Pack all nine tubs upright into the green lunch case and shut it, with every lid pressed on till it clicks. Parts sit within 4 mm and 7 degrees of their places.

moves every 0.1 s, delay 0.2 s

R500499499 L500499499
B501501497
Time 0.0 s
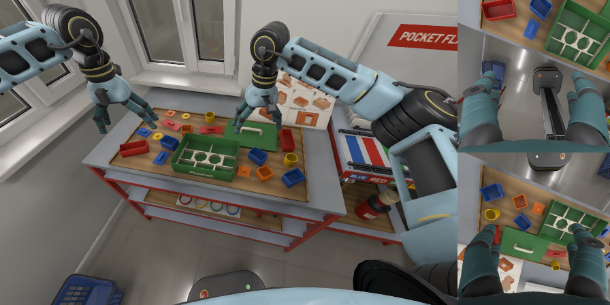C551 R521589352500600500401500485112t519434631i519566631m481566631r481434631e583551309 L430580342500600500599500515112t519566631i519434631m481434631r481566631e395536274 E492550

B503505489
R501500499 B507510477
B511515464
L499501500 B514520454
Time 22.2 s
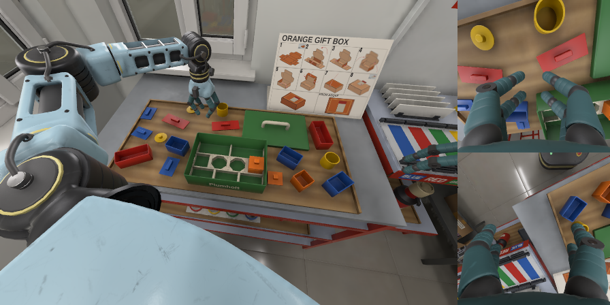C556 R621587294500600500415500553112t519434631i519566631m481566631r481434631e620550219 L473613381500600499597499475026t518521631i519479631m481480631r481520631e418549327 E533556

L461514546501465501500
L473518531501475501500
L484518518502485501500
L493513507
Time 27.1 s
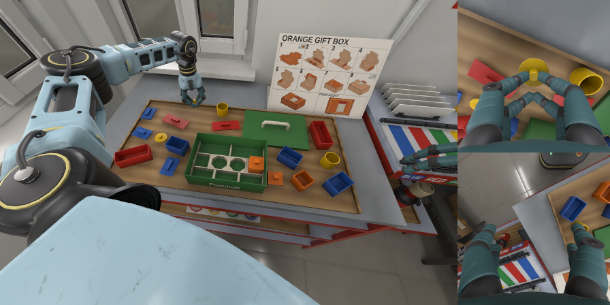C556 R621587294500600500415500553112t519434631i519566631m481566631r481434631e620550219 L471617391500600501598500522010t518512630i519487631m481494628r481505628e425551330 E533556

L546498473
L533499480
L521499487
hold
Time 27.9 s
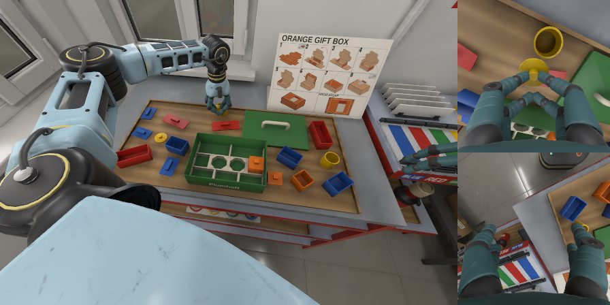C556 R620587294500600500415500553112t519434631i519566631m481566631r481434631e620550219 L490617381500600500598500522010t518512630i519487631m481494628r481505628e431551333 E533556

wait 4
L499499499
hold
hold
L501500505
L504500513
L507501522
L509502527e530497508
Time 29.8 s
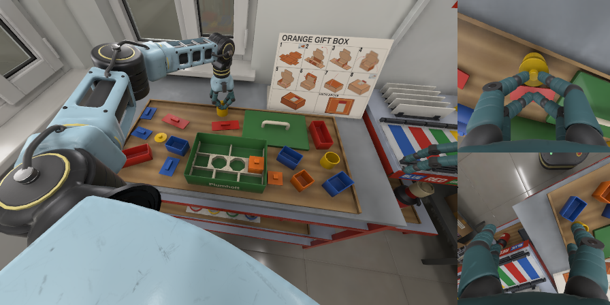C556 R620587294500600500415500553112t519434631i519566631m481566631r481434631e620550219 L493622393500600500598500522010t518512630i519487631m481494628r481505628e444553336 E533556

L500510498
hold
hold
hold
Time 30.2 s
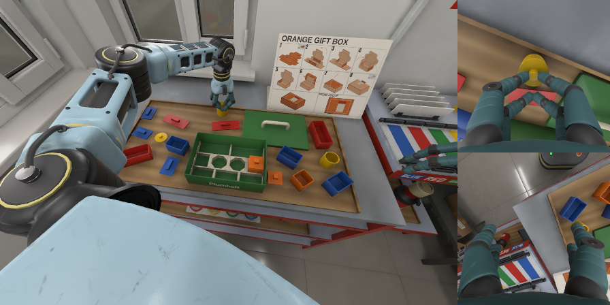C556 R621587294500600500415500553112t519434631i519566631m481566631r481434631e620551220 L494623394500600501598500522010t518512630i519487631m481494628r481505628e444553337 E533556

hold
L499501499
L499492499
L499473498499500500500
L499453494499498500500
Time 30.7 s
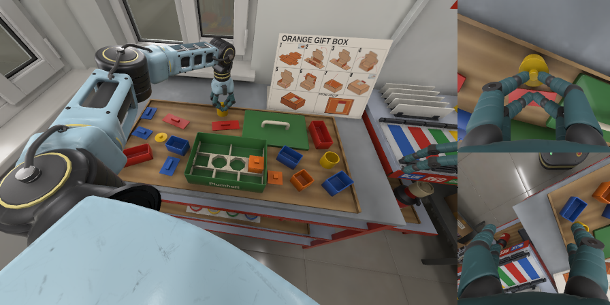C556 R621587294500600500415500553112t519434631i519566631m481566631r481434631e620550219 L493622393500600501598500522010t518512630i519487631m481494628r481505628e444553336 E533556

L500444475500491500500
L500449453500484500500
L501464435500476500500
L501478424499472500500
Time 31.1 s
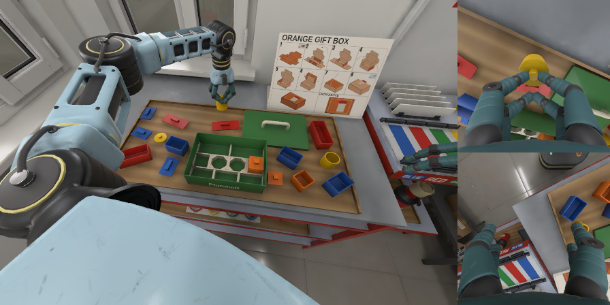C556 R620587294500600500415500553112t519434631i519566631m481566631r481434631e620550219 L494606385500600501595500532010t518512630i519487631m481494628r481505628e437547335 E533556

L501487419499470500500e466493487
L502491416499469500500
L501493415498468500500
L501494416498468500500
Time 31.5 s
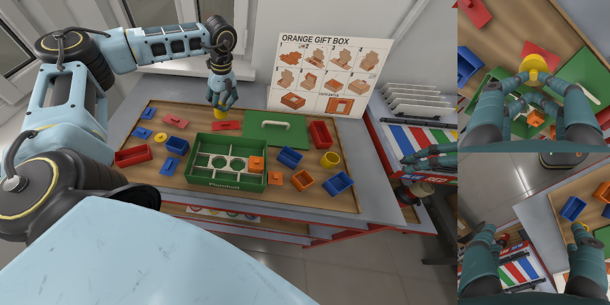C556 R620587294500600500415500553112t519434631i519566631m481566631r481434631e620550219 L495601360500600502579499561010t518512630i519487631m481494628r481505628e425544330 E533556

L501497420498470500500
L501500427499473500500
L501505444498479500500
L500508462498486500500
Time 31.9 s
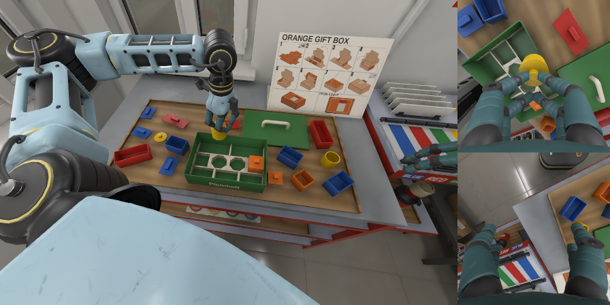C556 R621587294500600500415500553112t519434631i519566631m481566631r481434631e620550220 L496600335500600502555499584010t518512630i519487631m481494628r481505628e419544328 E533556

L500508480
hold
hold
hold
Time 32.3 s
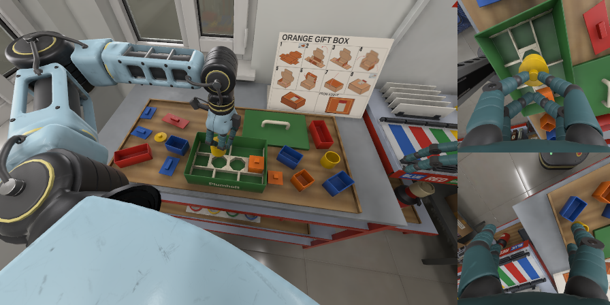C556 R621587294500600500415500553112t519434631i519566631m481566631r481434631e620550219 L496602328500600500547500588010t518512630i519487631m481494628r481505628e419544328 E533556

hold
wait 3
L499506498
L499514498500500501500
L499527498
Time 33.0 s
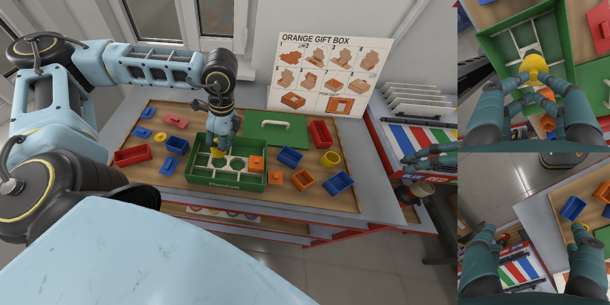C556 R621587294500600500415500553112t519434631i519566631m481566631r481434631e620550219 L496602328500600500547500588010t518512630i519487631m481494628r481505628e419545328 E533556

L499536498e504507503
L499537499
L499533499
L499526499
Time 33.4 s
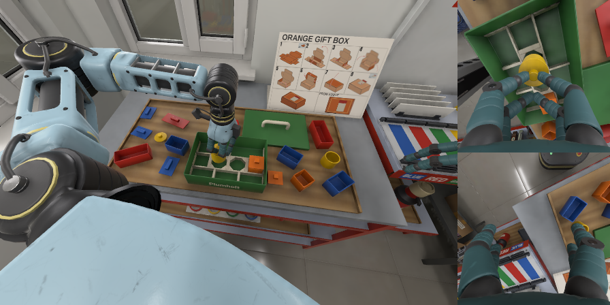C556 R621587294500600500415500553112t519434631i519566631m481566631r481434631e620550219 L496614328499600499547501588010t518512630i519487631m481494628r481505628e420547328 E533556

L499521499
L499513499
hold
hold
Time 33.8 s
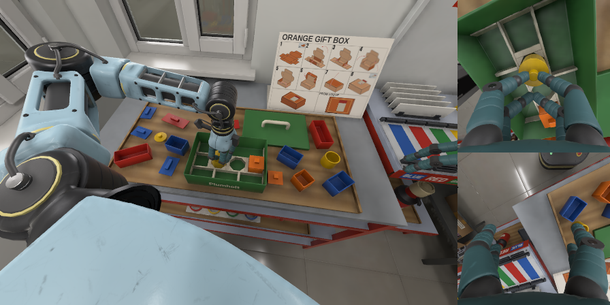C556 R621587294500600500415500553112t519434631i519566631m481566631r481434631e620550219 L495621328499600499547501588010t518512630i519487631m481494628r481505628e421549329 E533556

hold
L500499499t500490496i500517493m500508496r500492496
Lt500497499i500506498m500503499r500497499
L500498499t500501500i500499500m500499500r500501500
L500496499t500503500i500497500m500497500r500503500
L498490500t500505500i500495500m500495500r500505500
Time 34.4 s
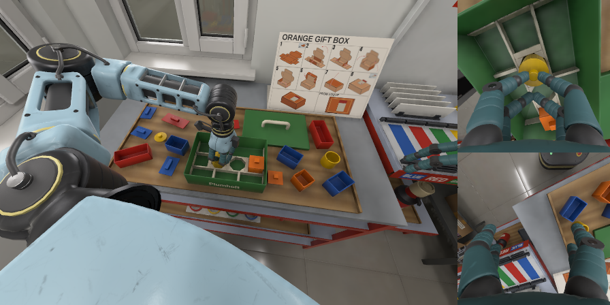C556 R621587294500600500415500553112t519434631i519566631m481566631r481434631e620550219 L496621328499600500547501588012t518514631i519486631m481493628r481506628e421549329 E533556

L495482501t500506500i500494500m500492502r500509502
L481475508499499500500i500496500m500491502r500510502
L464472515499498500500t500502500m500492502r500509502
L445479524500498500500
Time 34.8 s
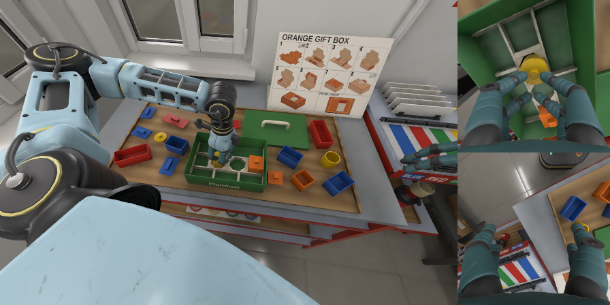C556 R620587294500600500415500553112t519434631i519566631m481566631r481434631e620550219 L494616328499600500547501588023t518519631i519480631m481486629r481513629e419548328 E533556

L432491529500498500500m500497501r500504501
L425501533500498500500m500498501
L423507534500497500500
L422509534501497501500
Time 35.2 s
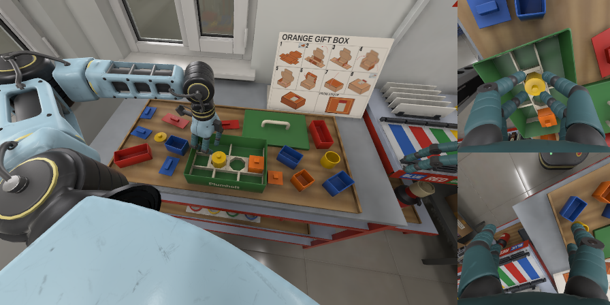C556 R621587294500600500415500553112t519434631i519566631m481566631r481434631e620550219 L478611336500600499545501589024t518520631i519480631m481481630r481519630e402550314 E533556

L422509534501497501500
L421509534501497501500e480509462
L421509534501497501500
L421510534501497501500
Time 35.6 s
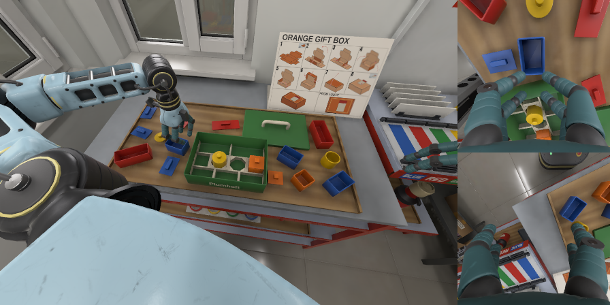C556 R621587294500600500415500553112t519434631i519566631m481566631r481434631e620550220 L453614347501600499542500591024t518520631i519480631m481480631r481519631e392553299 E533556

L422510534
L425509532501498501500e497503492
L431508530501498501500
L445506523501498501500
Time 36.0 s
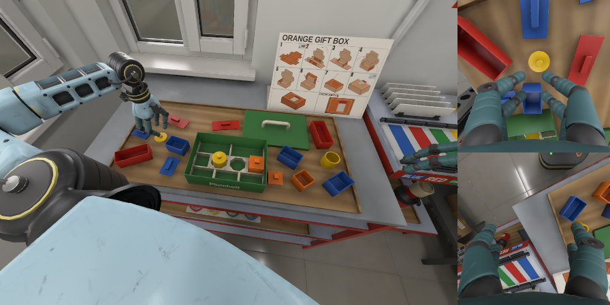C556 R621587294500600500415500553112t519434631i519566631m481566631r481434631e620550220 L428617359501600499540501592024t518520631i519480631m481480631r481519631e389555293 E533556

L461504516
L478502509
hold
hold
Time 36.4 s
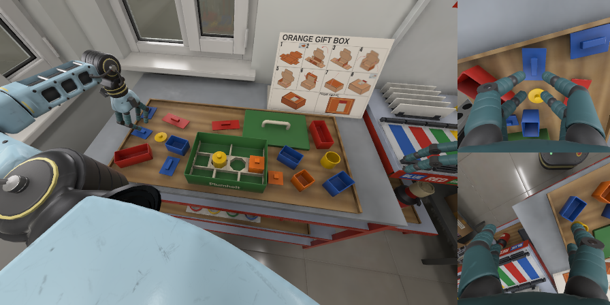C556 R621587294500600500415500553112t519434631i519566631m481566631r481434631e620550220 L411619366501600499538500593024t518520631i519480631m481480631r481519631e389555293 E533556

L499499499
hold
hold
hold
hold
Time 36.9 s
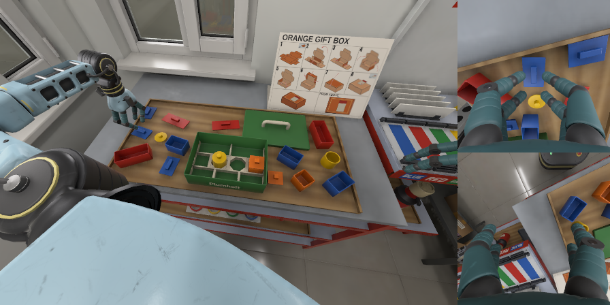C556 R621587294500600500415500553112t519434631i519566631m481566631r481434631e620550220 L410619367500600500538500593024t518520631i519480631m481480631r481519631e389555293 E533556

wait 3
L501499499
hold
hold
L501505498
L501512498
L501521498
L500525498
L500525498
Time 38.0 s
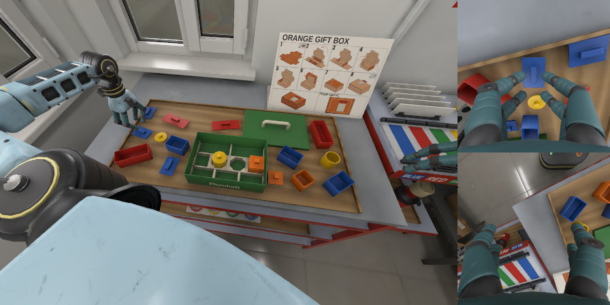C556 R621587294500600500415500553112t519434631i519566631m481566631r481434631e620550220 L410622367500600500538500593024t518520631i519480631m481480631r481519631e390555294 E533556

L500521498
L500514498
L500506499
hold
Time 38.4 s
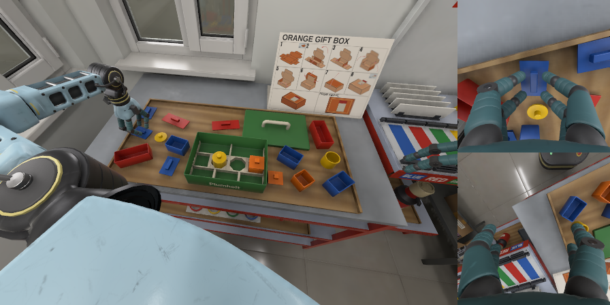C556 R621587294500600500415500553112t519434631i519566631m481566631r481434631e620550220 L410630366500600500538500593024t518520631i519480631m481480631r481520631e390555295 E533556

hold
hold
Lt500496500i500505500m500505500r500496500
hold
Lt500496500i500505500m500505500
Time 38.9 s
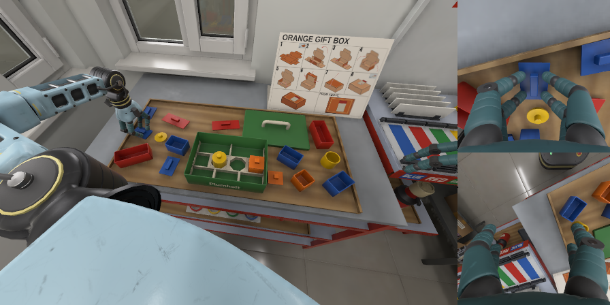C556 R621587294500600500415500553112t519434631i519566631m481566631r481434631e620550220 L410631366500600500538500593023t518519631i519480631m481481631r481519631e390555295 E533556

Lt500496500i500505500m500505500r500496500
Lt500496500i500505500m500505500r500496500
Lt500496500i500505500r500496500
Lt500498500i500501500m500501500r500499500
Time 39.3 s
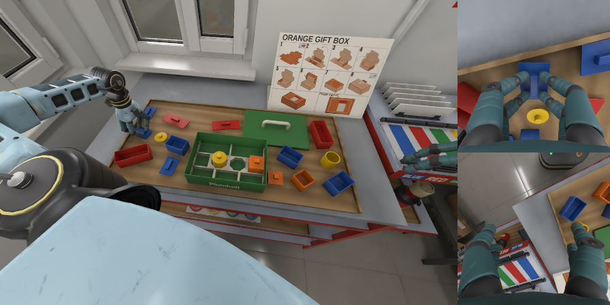C556 R621587294500600500415500553112t519434631i519566631m481566631r481434631e620550220 L410631366500600500538500593012t518514631i519486631m481487631r481515631e390555295 E533556

Lt500496499i500508497m500508497r500493498
Lt500491496i500516493m500515493r500485494
Lt500487494i500522489m500521489r500480490
L500496499i500520490m500520490
L501489499
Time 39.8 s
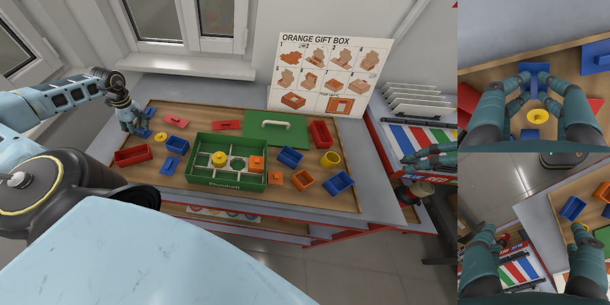C556 R621587294500600500415500553112t519434631i519566631m481566631r481434631e620550220 L410631366500600500538500593008t518512631i519488631m481489631r481513631e390555295 E533556

L505476498e498502494
L512460495e498503495
L526453491500501500500e498502495
L543455486500502500500
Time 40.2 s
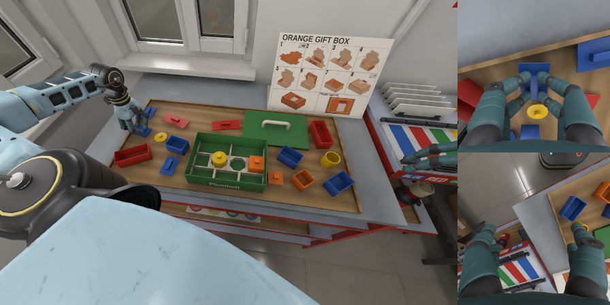C556 R621587294500600500415500553112t519434631i519566631m481566631r481434631e620550219 L412623366500600500538500593008t518512630i519489631m481489631r481512630e390555294 E533556

L559465481500503500500
L570477478500504500500
L575487476499504500500
L578493475499504500500
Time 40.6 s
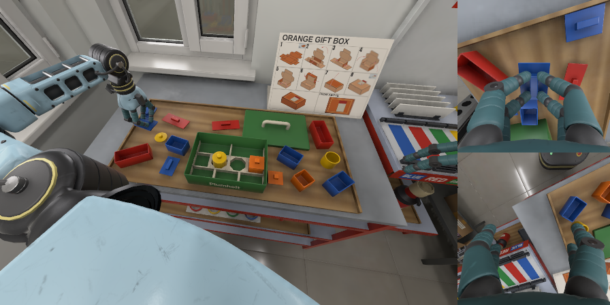C556 R621587294500600500415500553112t519434631i519566631m481566631r481434631e620550220 L431612361500600501541499591008t518512630i519489631m481489631r481512630e390555294 E533556

L579495475499504499500
L579496475499505499500
L579496474499505499500
L579496474499505499500
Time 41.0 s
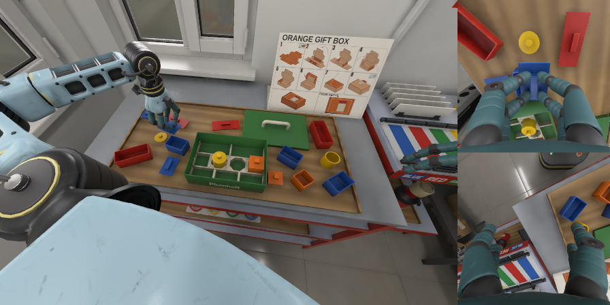C556 R621587294500600500415500553112t519434631i519566631m481566631r481434631e620550220 L452610355499600500545500589008t518512630i519489631m481489631r481512630e395552304 E533556

L579495474500504499500
L579495474500504499500
L579495474500504499500e557484544
L579496474499504499500e562481541
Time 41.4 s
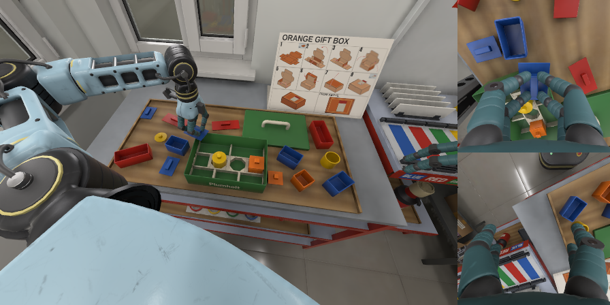C556 R621587294500600500415500553112t519434631i519566631m481566631r481434631e620550219 L478609347499600501549500587008t518512630i519489631m481489631r481512630e407550319 E533556

L578496475500504499500
L578496475500504499500
L578495474500505499500
L579495474500505499500
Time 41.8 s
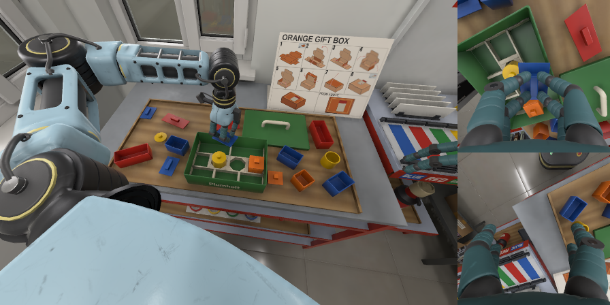C556 R620587294500600500415500553112t519434631i519566631m481566631r481434631e620550219 L503607340499600500553500585008t518512630i519489631m481489631r481512630e428544331 E533556

L579495474499505499500
L579496474499504499500
L579497474500504499500e579497495
L578499474500504498500
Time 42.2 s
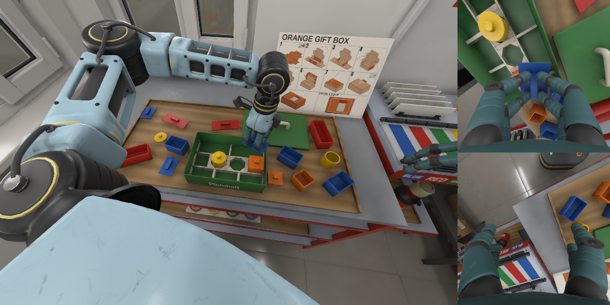C556 R620587294500600500415500553112t519434631i519566631m481566631r481434631e620550219 L531606331499600500558501581008t518512630i519489631m481489631r481512630e453543336 E533556

L573506476500504498500
L564518478500504498500
L548527483
L529528489
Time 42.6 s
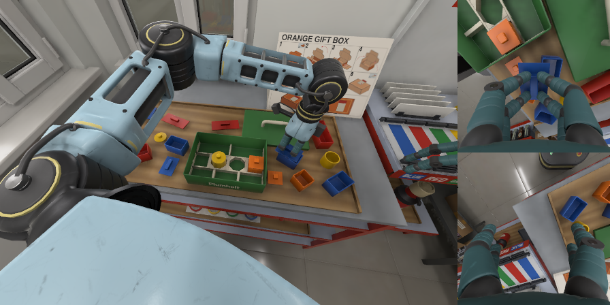C556 R620587294500600500415500553112t519434631i519566631m481566631r481434631e620550219 L554609325499600500562501579008t518512630i519489631m481489631r481512630e476544332 E533556

L513522494
hold
hold
L499502499
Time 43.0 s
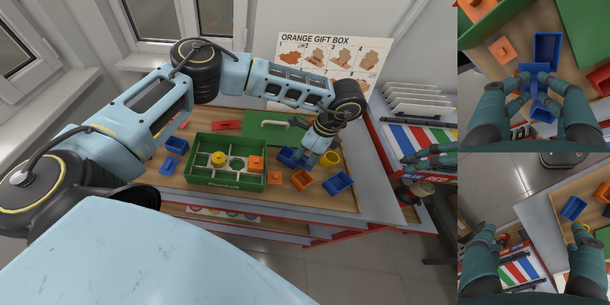C556 R620587294500600500415500553112t519434631i519566631m481566631r481434631e620550219 L560615323500600500562500578008t518512630i519489631m481489631r481512630e484548329 E533556

hold
hold
hold
hold
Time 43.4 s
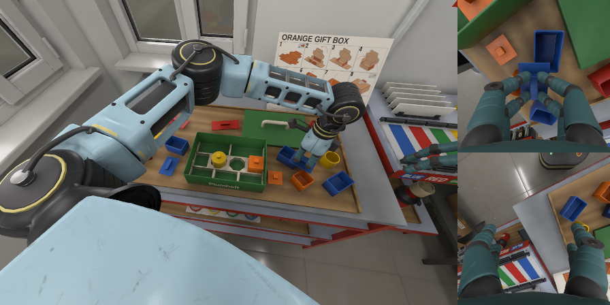C556 R620587294500600500415500553112t519434631i519566631m481566631r481434631e620550219 L560616323500600500562500578008t518512630i519489631m481489631r481512630e484548329 E533556

L498499500
L497499501
hold
hold
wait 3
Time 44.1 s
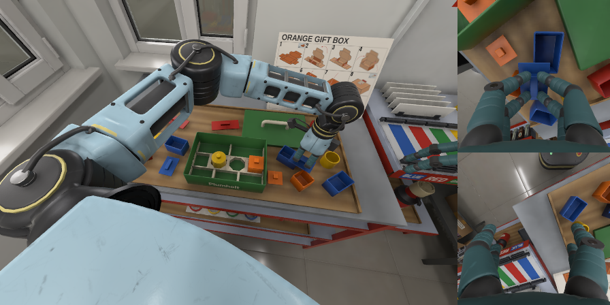C556 R620587294500600500415500553112t519434631i519566631m481566631r481434631e620550219 L559616323500600500562500578008t518512630i519489631m481489631r481512630e484548329 E533556

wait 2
L496500506
L493501513
L489502522500501500500
L487503527
L488503525
L490504520
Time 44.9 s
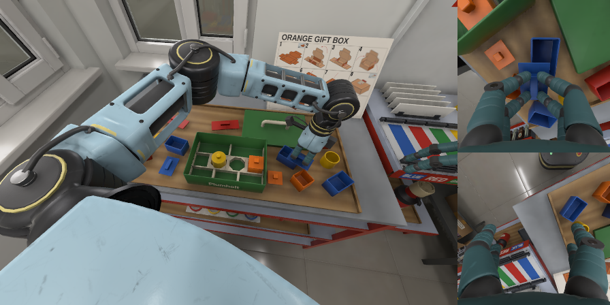C556 R620587294500600500415500553112t519434631i519566631m481566631r481434631e620550219 L557616328500600500563500578008t518512630i519489631m481489631r481512630e481549330 E533556

L493507512
L495510507
L497513503
L498514501
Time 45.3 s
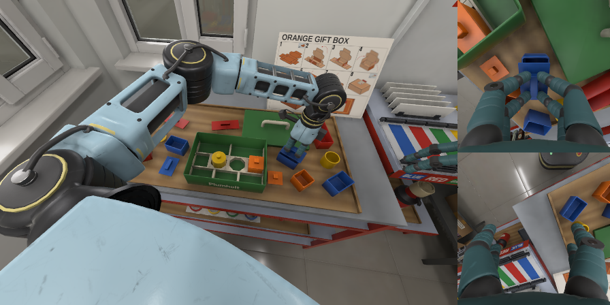C556 R620587294500600500415500553112t519434631i519566631m481566631r481434631e620550219 L555618334500600500563500578008t518512630i519489631m481489631r481512630e479550331 E533556

L498514500
L499513499
hold
L499511500
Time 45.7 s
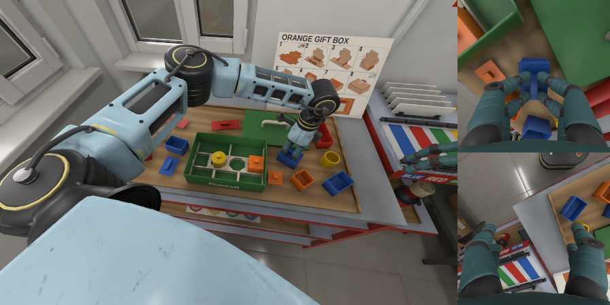C556 R620587294500600500415500553112t519434631i519566631m481566631r481434631e620550220 L555622335500600500563500578008t518512630i519489631m481489630r481512630e479552331 E533556

hold
hold
hold
L499504500
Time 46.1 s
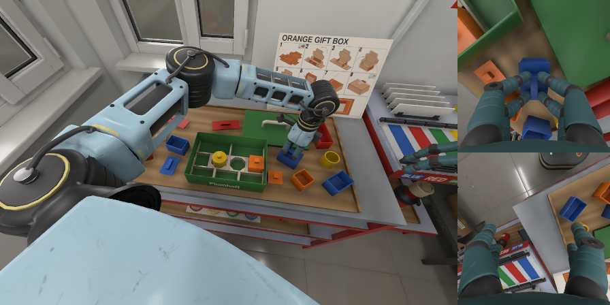C556 R621587294500600500415500553112t519434631i519566631m481566631r481434631e620550221 L555622335500600500563500578008t518512630i519489630m481489630r481513630e480552332 E533556

L499495500
L499478500
L497458499
L489441492501496500500
L478438485501492500500
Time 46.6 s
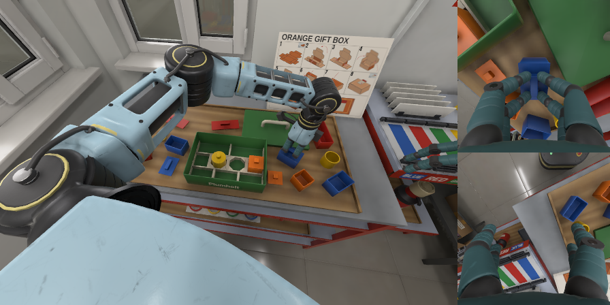C556 R620587294500600500415500553112t519434631i519566631m481566631r481434631e619550219 L554614334500600500563500578008t518512630i519489630m481489630r481513630e478549331 E533556

L462450475500485500500
L448467469499479500500e455477509
L438483463499474500500
L434493460499472501500
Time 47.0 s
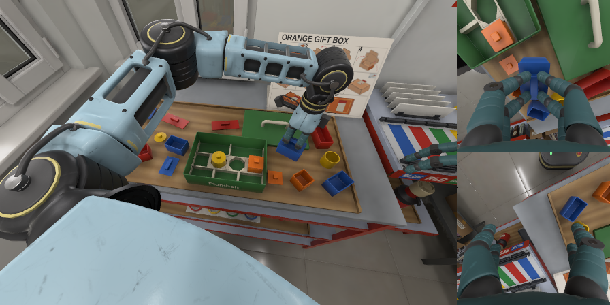C556 R620587294500600500415500553112t519434631i519566631m481566631r481434631e620550219 L543599327501600501549499587008t518512630i519489630m481489630r481513630e468540334 E533556

L436500460499473501500
L442505464499476501500
L456509473499482501500
L471511482499488501500
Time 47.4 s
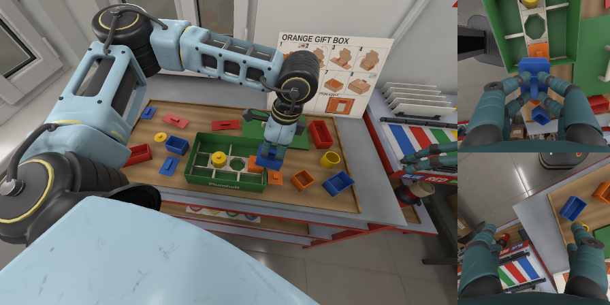C556 R620587294500600500415500553112t519434631i519566631m481566631r481434631e620550219 L524599315501600501522498598008t518512630i519489630m481489630r481513630e451537335 E533556

L485509490
hold
L497502498499499501500
hold
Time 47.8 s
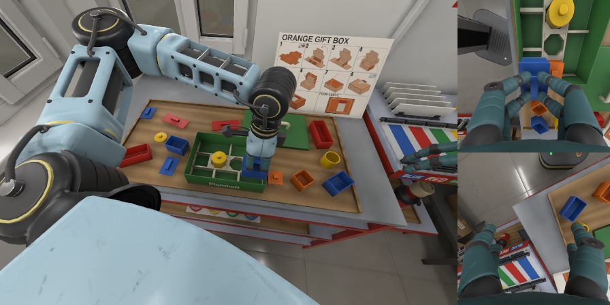C556 R620587294500600500415500553112t519434631i519566631m481566631r481434631e620550219 L518602312500600501514499599008t518512630i519489630m481489630r481513630e446538335 E533556

hold
L499500499
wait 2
L500500499
hold
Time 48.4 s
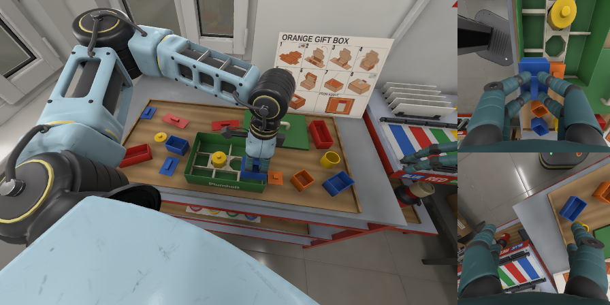C556 R620587294500600500415500553112t519434631i519566631m481566631r481434631e620550219 L518602311500600500514500599008t518512630i519489630m481489630r481513630e446539335 E533556

hold
L499500499
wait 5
L499506499
L499514499
L499527499
L499536499
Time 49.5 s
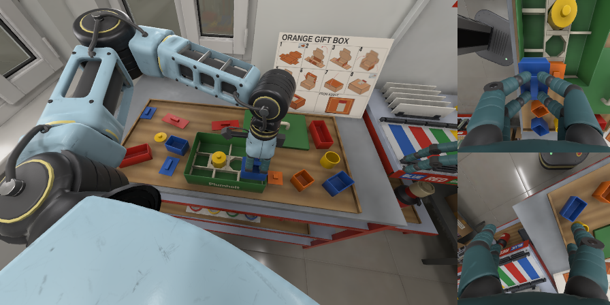C556 R620587294500600500415500553112t519434631i519566631m481566631r481434631e620550219 L518603311500600500514500599008t518512630i519489630m481489630r481513630e447539336 E533556

L499537499
L498533499
L498527499500500499500
L499521499
